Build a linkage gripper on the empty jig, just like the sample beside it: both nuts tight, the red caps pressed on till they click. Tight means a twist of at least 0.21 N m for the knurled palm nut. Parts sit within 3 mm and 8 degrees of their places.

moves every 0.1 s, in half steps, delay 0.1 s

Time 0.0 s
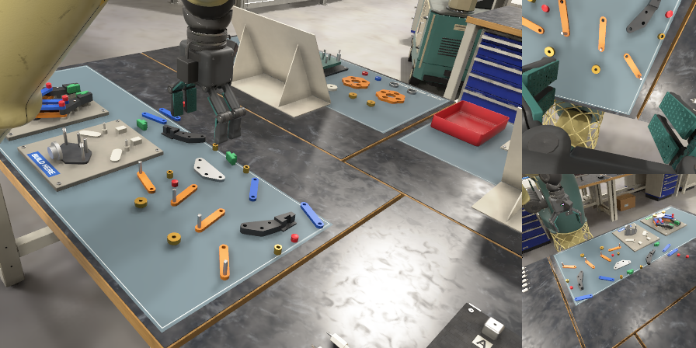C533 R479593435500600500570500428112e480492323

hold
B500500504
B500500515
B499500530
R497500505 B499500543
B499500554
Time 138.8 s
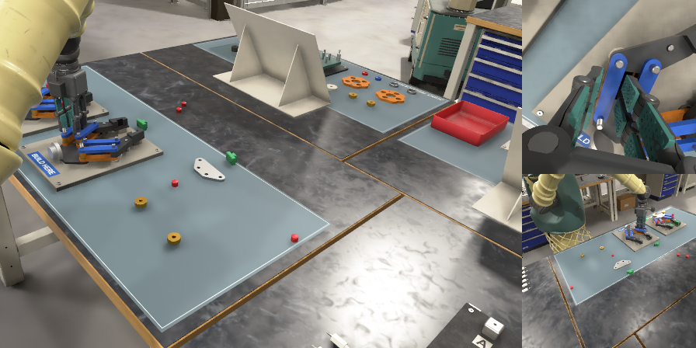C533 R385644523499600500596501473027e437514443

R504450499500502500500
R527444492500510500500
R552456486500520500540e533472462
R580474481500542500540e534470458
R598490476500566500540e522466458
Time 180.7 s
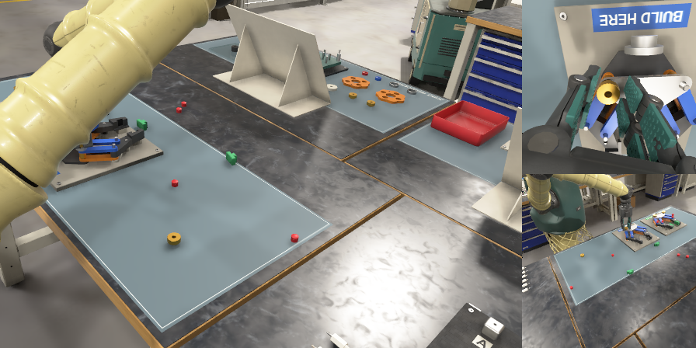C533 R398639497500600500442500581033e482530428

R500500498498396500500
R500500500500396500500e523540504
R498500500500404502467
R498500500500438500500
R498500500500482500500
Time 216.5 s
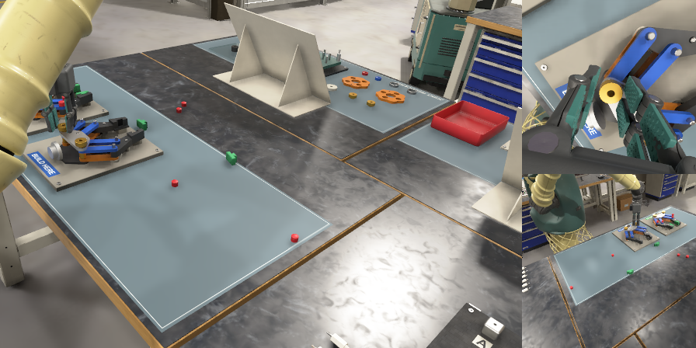C533 R382639514500600500599500516033e447514439

R498500498500394500500e553548512
R498500500498396500500
R500502500498396500500e544550511
R498502500498394502500
R498500498500394502500
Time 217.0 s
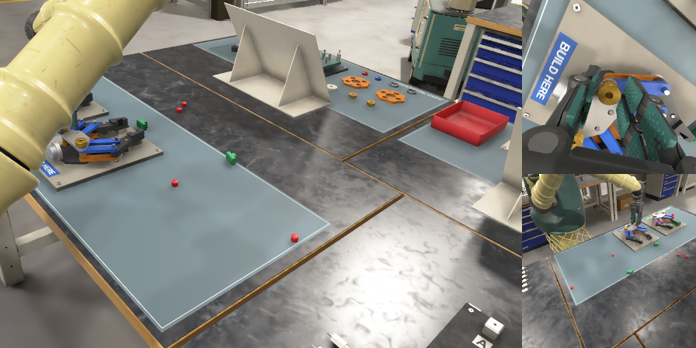C533 R382639514501600500539500592033e461527442

R500500500500394500500e532542507
R498500500500394500500
R500502500500394500500e528544508
R500500498500394500500
R498500498498394500500e521538507
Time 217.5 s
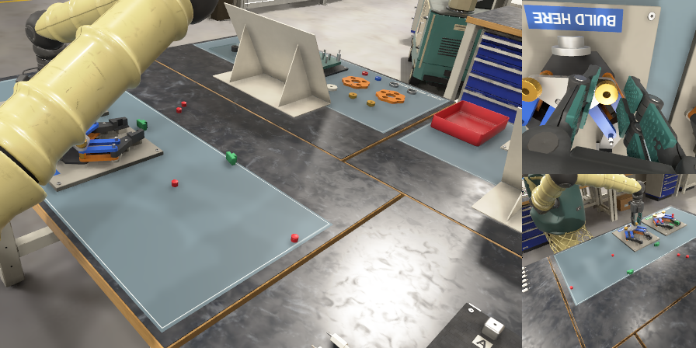C533 R382639514500600500434500575033e471541444

R498500500500396500500
R500502500500398500500e517536505
R500500500500402500467
R498500500500436500500
R498500500
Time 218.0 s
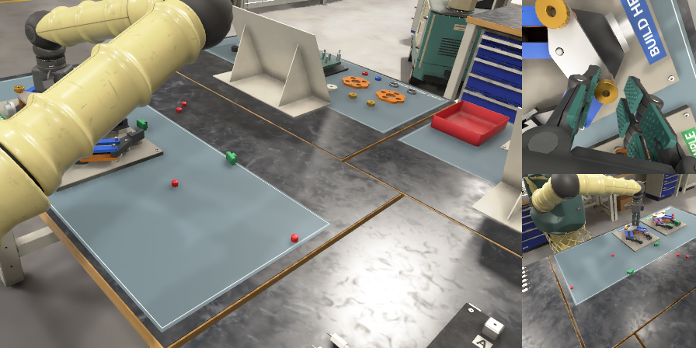C533 R382639514500600500400500491030e475549445

R494500499500532502500e498498500
R494500499500580502500
R494500499500602500500e483470497
R494500499500606500500
R494500499500606500500e481466495
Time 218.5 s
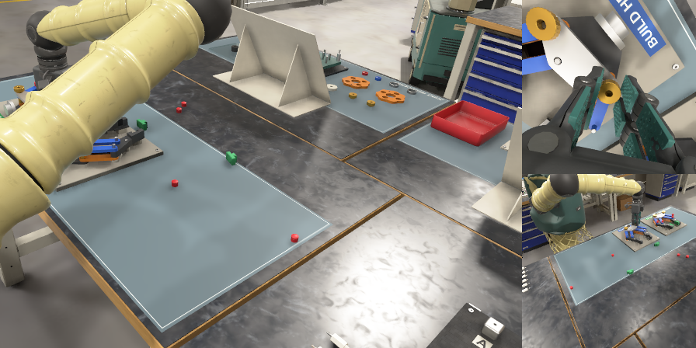C533 R382639514500600500410500543025e472543444

R494500499500606500500
R494500499502606500500e475462496
R494500499502606500500
R494500499500606500500e471460495
R494500499500606500500
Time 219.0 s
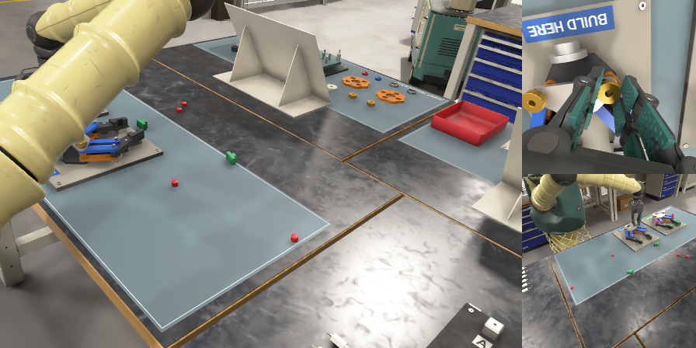C533 R382639514501600500477500597025e467535443

R494500499502606500500e464456492
R494500499502606500500
R496500499502606500500e458454490
R496500499500606500500
R496500499500606500500e448452490
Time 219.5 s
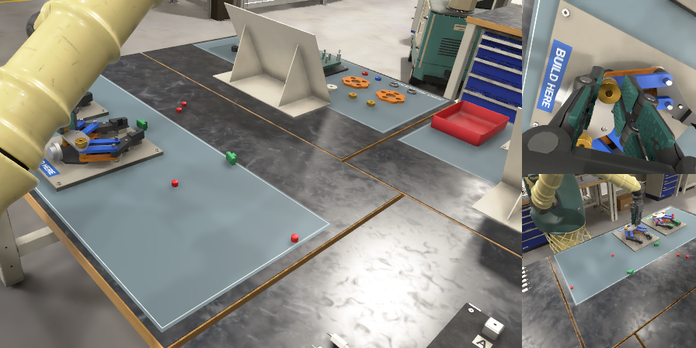C533 R382639514500600500576500566025e455521440

R496498499502608500500e444452491
R496498499502608500500
R496498499500606500500e433454488
R496498499500606498500
R496498501500604498500e427460487
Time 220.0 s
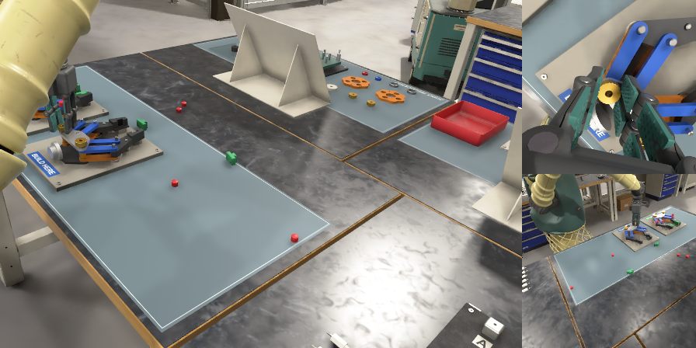C533 R382639514500600500596500472025e438508437

R496498501500590498500
R498498500500572498500
R498498500502564500500e450478492
R498498500502564498500
R498498500500564498500
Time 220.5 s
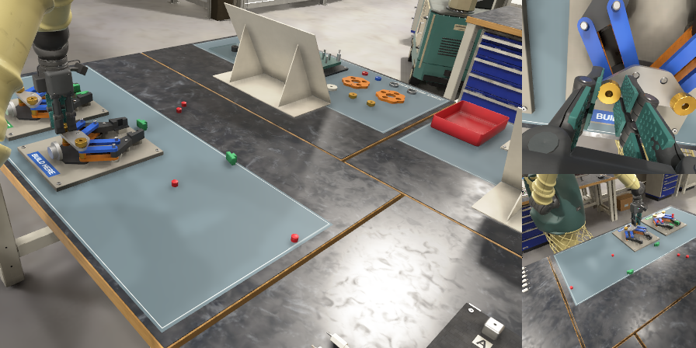C533 R382639514500600500557500418025e427503435

R498496500500560500500e456484491
R498496500500540500500
hold
hold
R498496500502528500500
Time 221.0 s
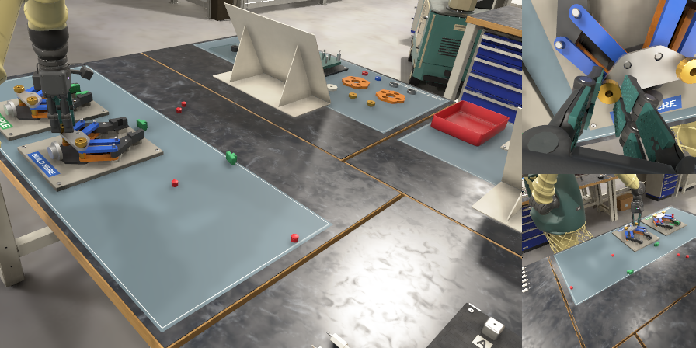C533 R382639514500600500520500402025e417500434

R498496500502550500500e463490494
R498496500500536500500
R498496500500514500500
hold
hold
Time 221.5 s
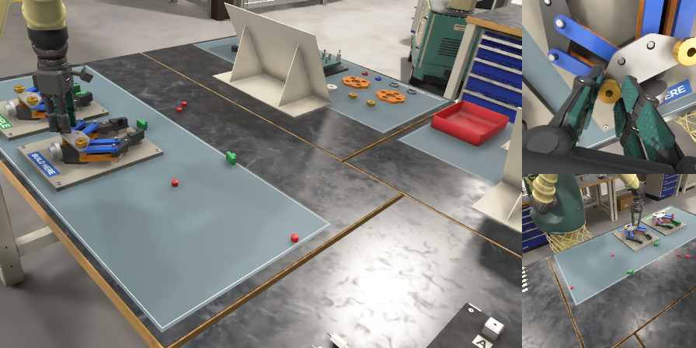C533 R382639514500600500496500400025e412498433

hold
R498498500500526500500
R498498500500548500500
R498498500502536500500
R498498500502514500500
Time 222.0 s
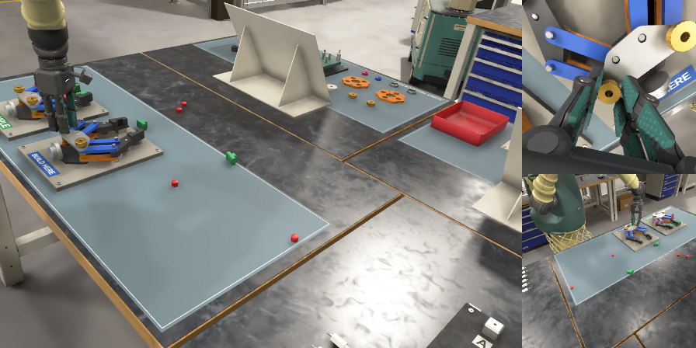C533 R382639514500600500475500403025e407497432

R498498500500504500500
hold
R498498500500504500500
R498498500500516500500
R498498500500528500500
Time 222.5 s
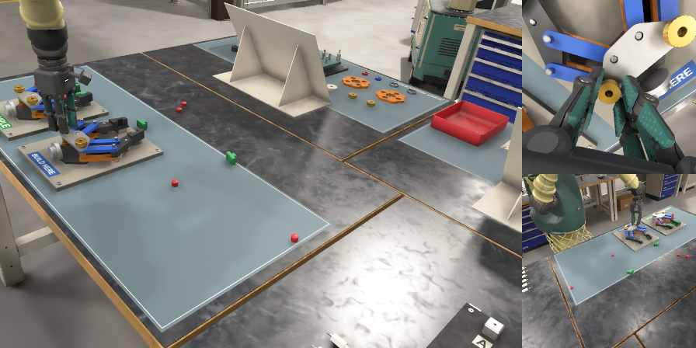C533 R382639514500600500469500405025e405497432

R498498500500534500500e477498498
R498498500500534500500
R498498500500522500500
hold
hold
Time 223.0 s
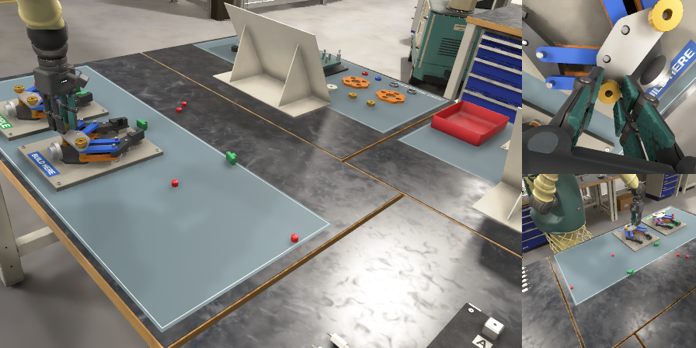C533 R382639514500600500451500413025e401497432

R500500500500500500500
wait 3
R500500500500500500510
R498498500500502500508
R498498500500504500500
hold
hold
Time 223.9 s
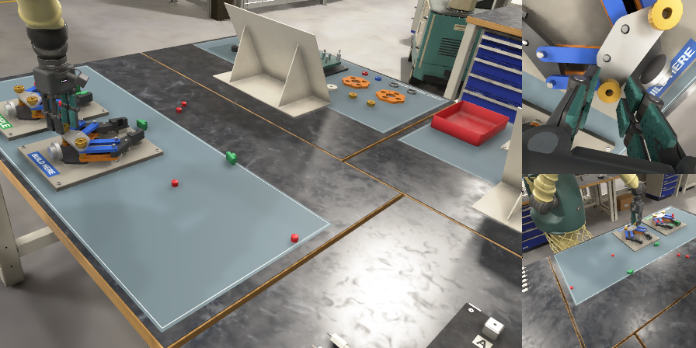C533 R381639514500600500450500413033e401497431

hold
R508482497
R521464491500500500505
R547466478
R574478468e550474470
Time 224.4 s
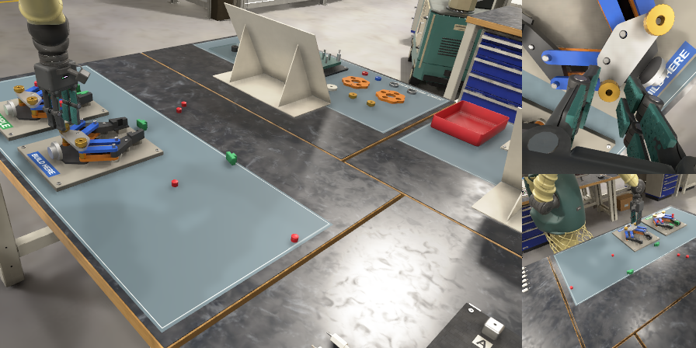C533 R385634512500600500450500413037e404493427

R595490463e566478469
R607496457500498500500e572482468
R610498454e572484466
R610498454e570486467
R610500454498498498500e570488467
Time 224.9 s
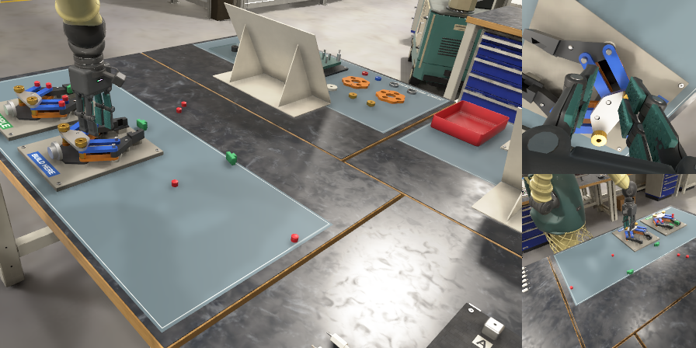C533 R409632502500600501451500413038e420488420

R612502454e569492465
R610508454500498498500e568496467
R608516454
R605524457
R595526461498498498500
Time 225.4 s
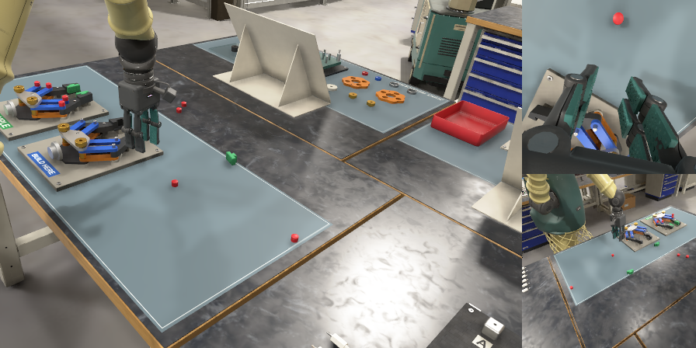C533 R443635488500600501452500412038e443487409

R572522470e547512489
R546516481e533510493
R521508491e512504498
Re498500502
hold
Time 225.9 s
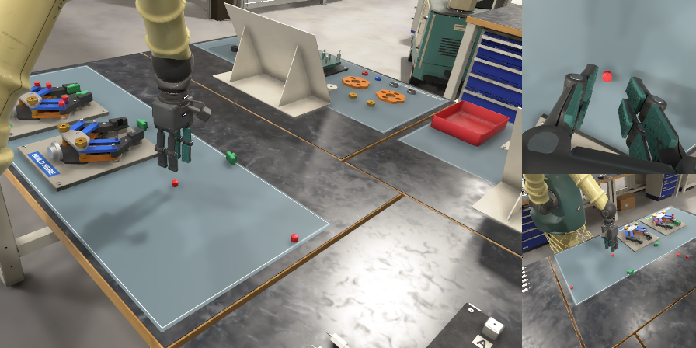C533 R457640482500600500453500412038e451489407

R500500500
hold
hold
R496520503500500500492
R497540505
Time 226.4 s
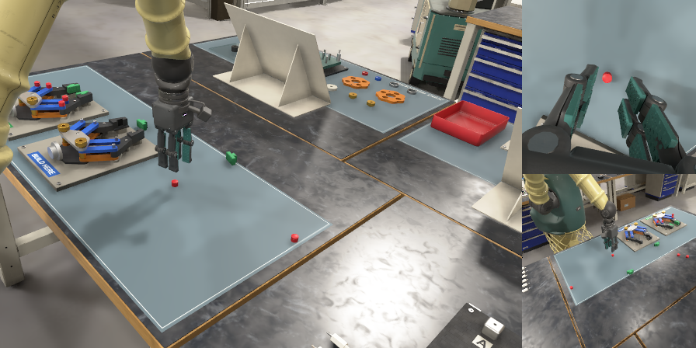C533 R457640483500600500453500412038e451490409

R499554504
R498554502
R498542500502498500500
R498526500
R498512500
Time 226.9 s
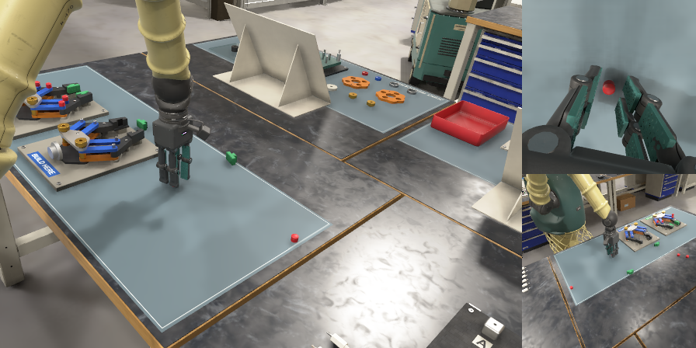C533 R457653483500600500453500412030e451495417

hold
R500500500
R500500500500500500470
hold
hold
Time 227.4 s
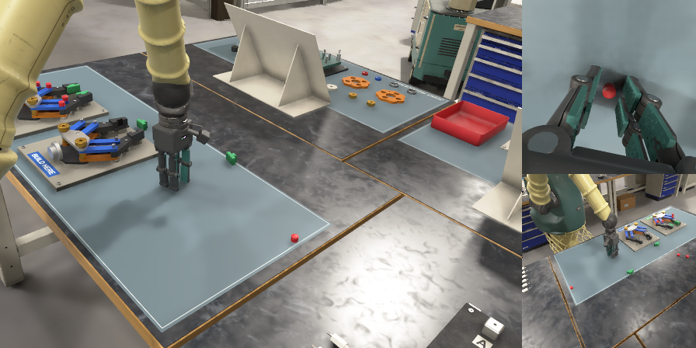C533 R457654483500600500454500411020e451496418

hold
hold
hold
R500470500
R498440500e503470457
R494428499
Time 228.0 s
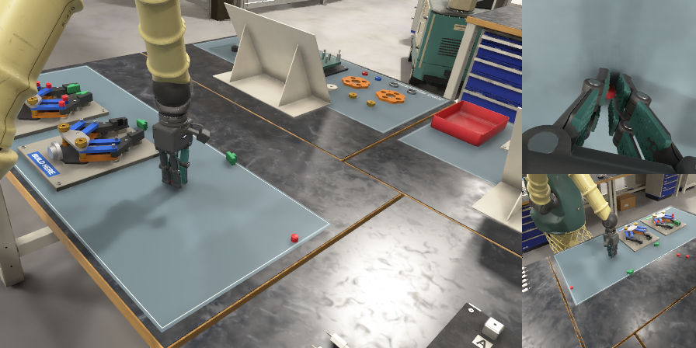C533 R457650484500600500454500411011e451493413

R490434502
R480446511
R462456518498496500500
R445468525500494500500
R430480531500494500500e467496511
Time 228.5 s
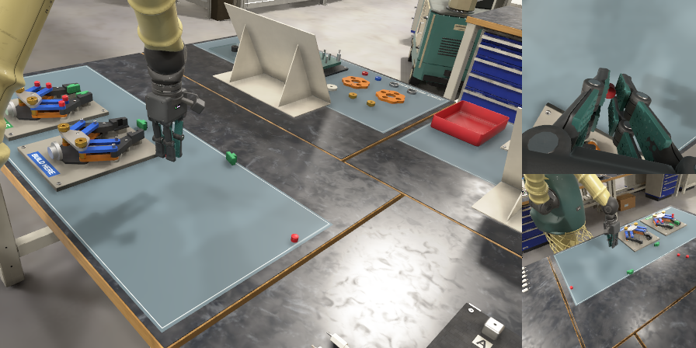C533 R450634486500600500455500411011e444487408

R411490540500494500500e462502526
R398498549500492502500e447506537
R394502549500492502500e444510541
R400506544500494502500e449512538
R430514531500496502500e463514534
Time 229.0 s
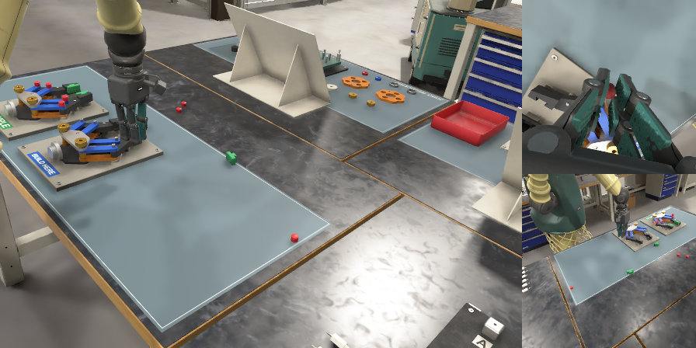C533 R425633498501600500461500408011e430488417

R460524516e480516527
R483520507e496510515
R498510500502500500500e501504506
hold
R500500500
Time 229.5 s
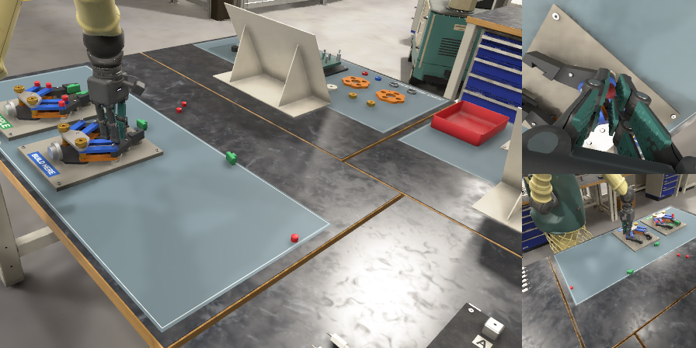C533 R417637501500600500462500407011e427491421

hold
hold
hold
R498504500
R496508501
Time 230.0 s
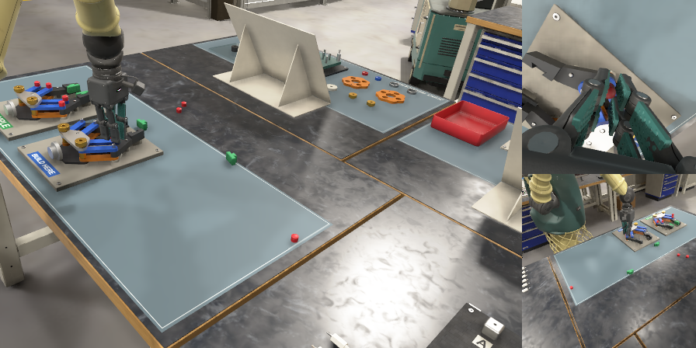C533 R417637501500600500462500407011e427491422

R496510501500500502500
R498510498
R500512498
R500510500
R498510500
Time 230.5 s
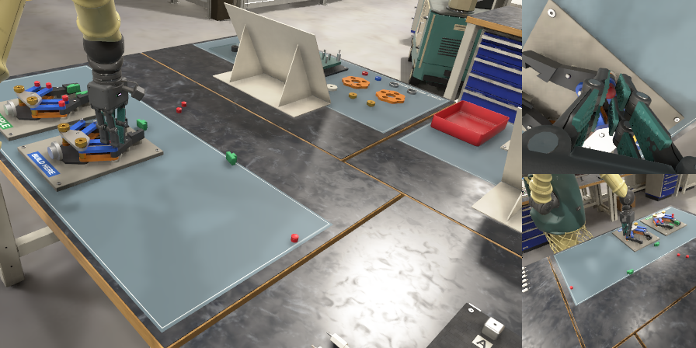C533 R416640501499600500462500407011e427492423

R500510500
R500510500
R500512500
R500518500
R500522500
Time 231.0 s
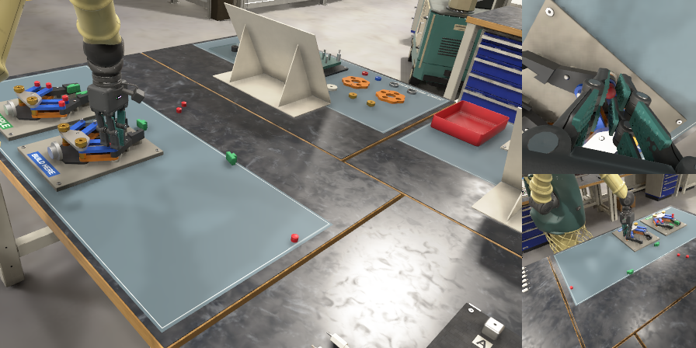C533 R416642501499600501462500407011e427493424

R500522500
hold
R500518500
R500512500
R500508500
R500502500
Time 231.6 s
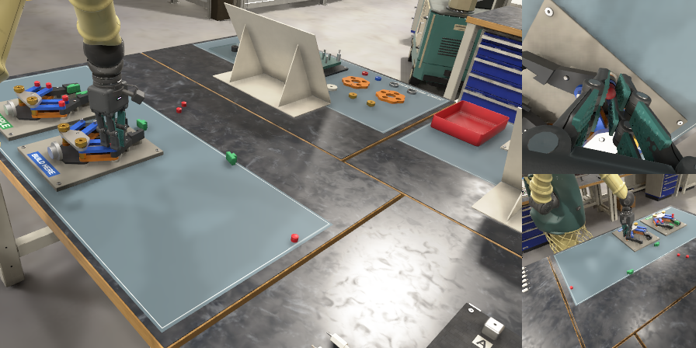C533 R416642501499600501462500407011e427493424

R500498500
R500494500
hold
hold
R500496500500500500510
R500496500500500500508
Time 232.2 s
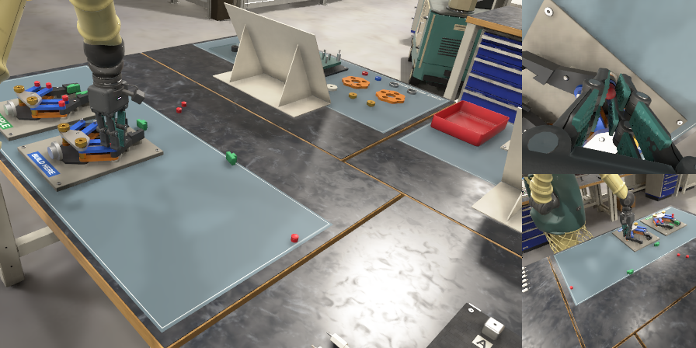C533 R416642501499600500462500407011e427493424

hold
hold
hold
hold
hold
R500480502
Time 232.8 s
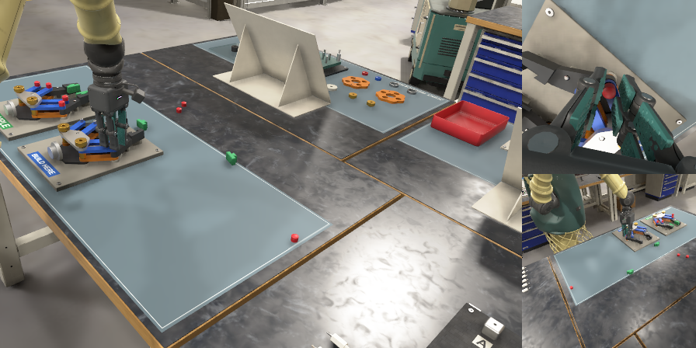C533 R416641501499600500462500407020e427493424

R502462510500500500519e509488480
R509458529e515496490
R519468554e514510510
R527484583e516530534
R532496602e518548552
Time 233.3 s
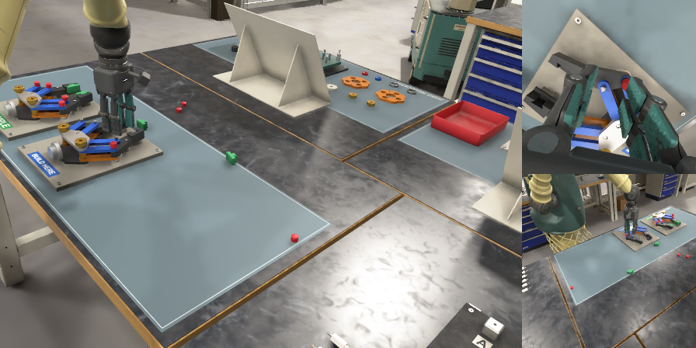C533 R420633513499600500462500407039e430494425

R535502608e517556558
R538502609e514560561
R536502610502498498500e512564561
R536502610e510570561
R536502610e505576560
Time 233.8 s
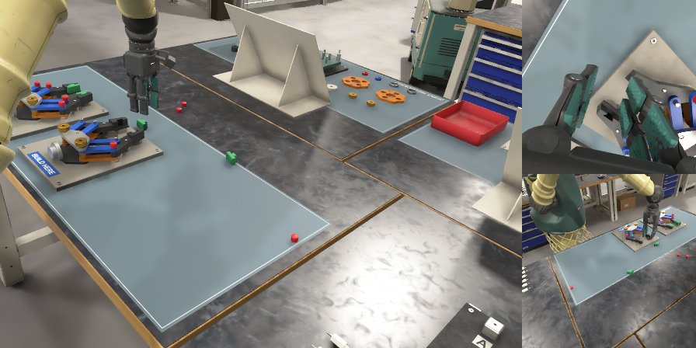C533 R431633543499600499463499407039e434512442

R536504610e504584562
R536512610e502594564
R533518608e499606567
R532524602502500498500e494616564
R529526595e487624561
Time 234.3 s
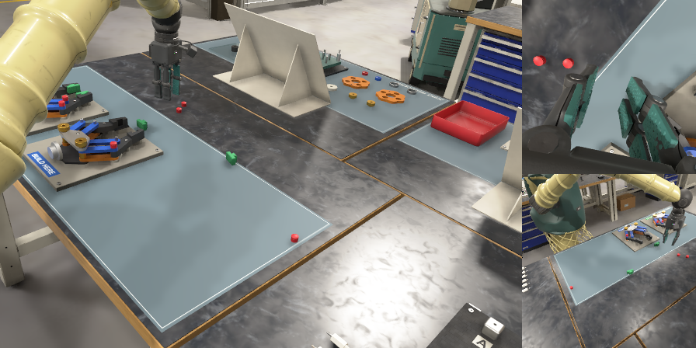C533 R440635570499600499463499407039e435533456

R520524572e489606546
R514518548
R506506525
hold
R498500500
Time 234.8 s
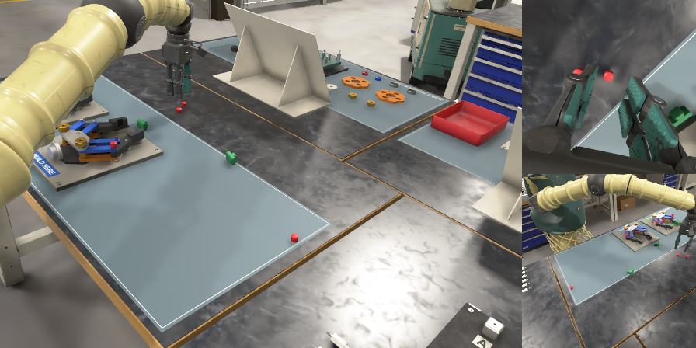C533 R444640585500600500463500407039e433559467

hold
R500502500500500500492
R500518500
R500538498
R500552500
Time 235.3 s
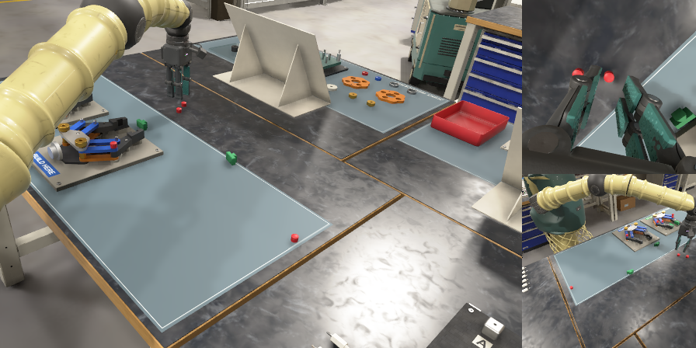C533 R444644584500600500463500407031e433561468

R500554500
R500544498
R500528500
R500512500
R500506500
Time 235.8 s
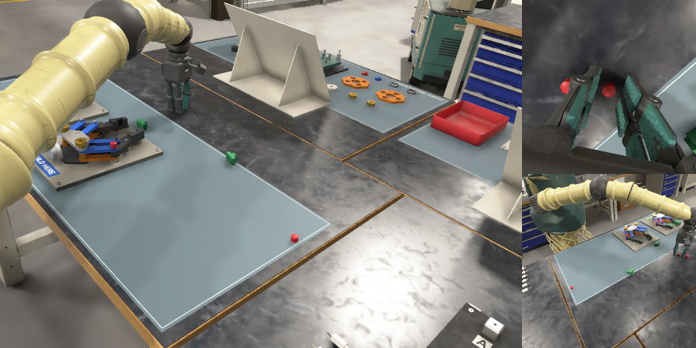C533 R444654585500600500463500407031e433566469

hold
R500500498500500500470
hold
hold
hold
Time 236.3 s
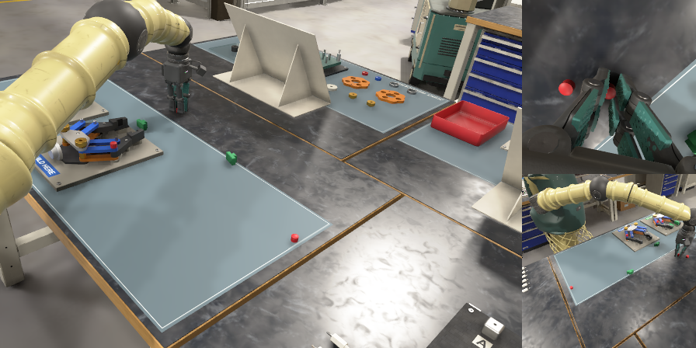C533 R444654584500600500463500407012e433566469

hold
hold
R500472500
R498444500
R495426497
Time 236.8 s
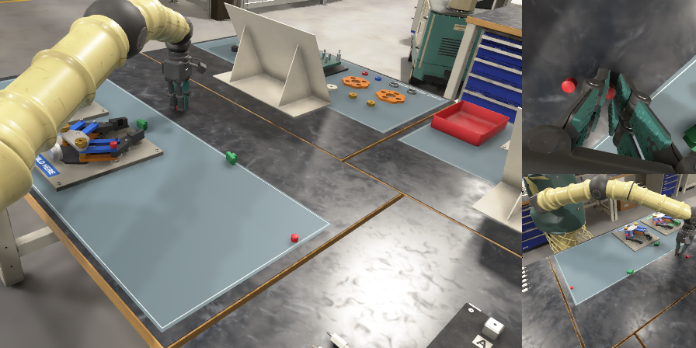C533 R444648584500600500463500407011e433563468

R493428491
R482438478
R468452463
R451466445e498404460
R436480431e491400455
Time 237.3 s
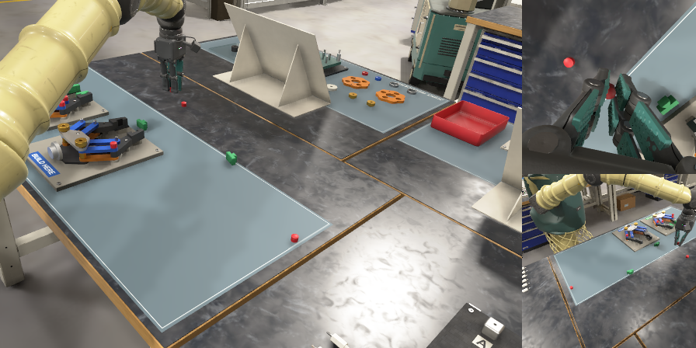C533 R437634576500600500463500407011e432542461

R429490420e482402452
R421496413e476408451
R419498410e472416452
R421498409e468424454
R421498411e464432455
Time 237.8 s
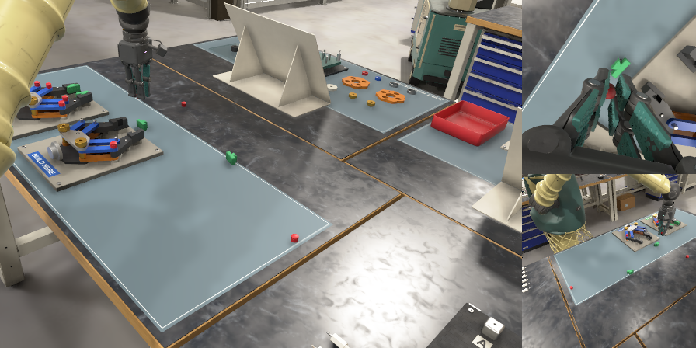C533 R416633553501600501463501407011e424517448

R419500412e461440456
R422502415e461448460
R431506424e464458467
R453516449e475478482
R474526474e488496498
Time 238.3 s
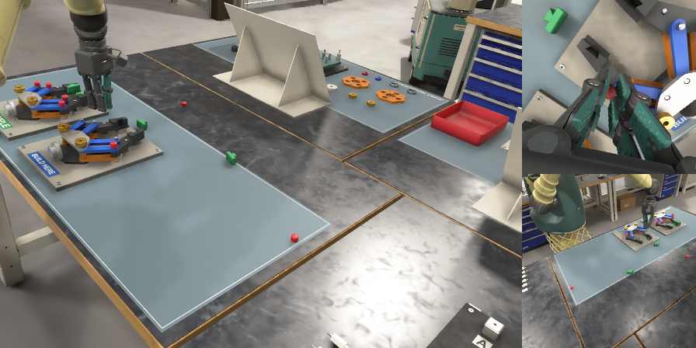C533 R397634532501600500463501407011e414504438

R489520492
R498510498
hold
R498500500
hold
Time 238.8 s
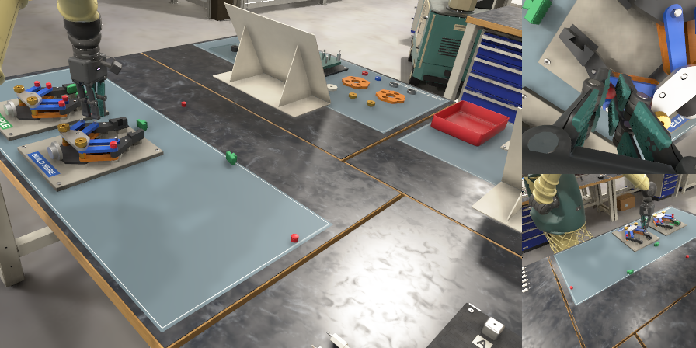C533 R396637531500600500463500407011e414504439

hold
R500500498
R500504498502502500500
R500510500
R500512500500500502500
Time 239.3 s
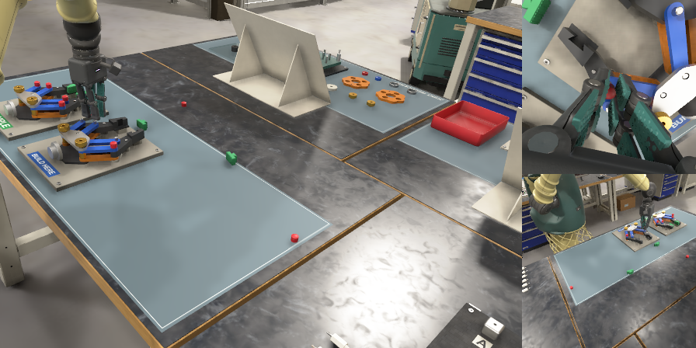C533 R396638531500600500462500407011e413505439

R500512498
R500510498
R500510500
R500510500
R500512500
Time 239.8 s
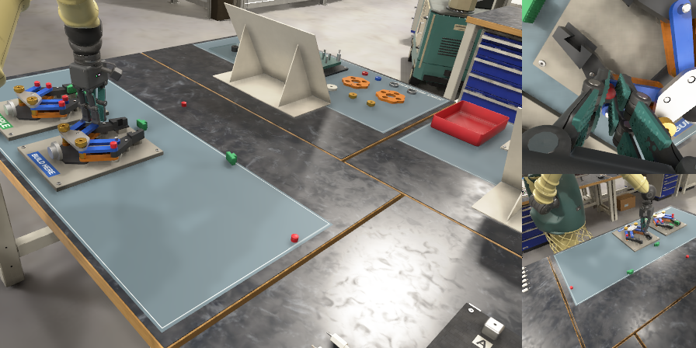C533 R396641530499600500462500407011e414506441

R500512500
R500516500
R500520500
R500522500
hold
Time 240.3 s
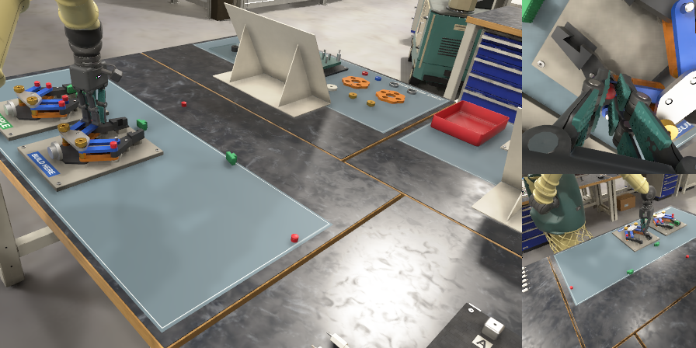C533 R396642530499600501462501407011e413506441

R500520500
R500516500
R500512500
R500506500
R500502500
R500496500
hold
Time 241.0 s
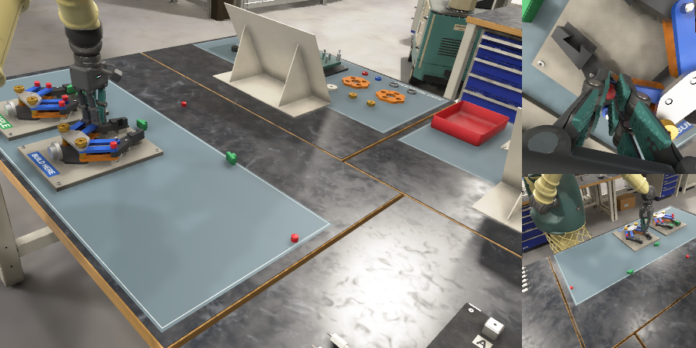C533 R396642531499600500462500407011e413506441

hold
R500498500500500500510
R500500500500500500508
hold
hold
